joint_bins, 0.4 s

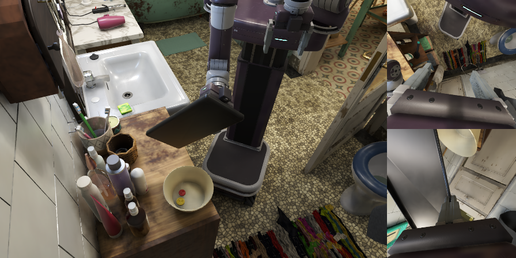R joints -18 32 56 79 1 -65 -41, 589 -20 1118, 93 29 -22, -36 68 -64, 2. L joints -25 2 2 139 0 36 41, 280 89 1216, 0 0 -100, -28 96 0, 94. Torso joints 899. Camera 1038 99 1632, -62 -25 -75, -38 92 1

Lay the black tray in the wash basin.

148 83 116 178 127 204 128 0 128 128 128 128 128 128 128 255 128
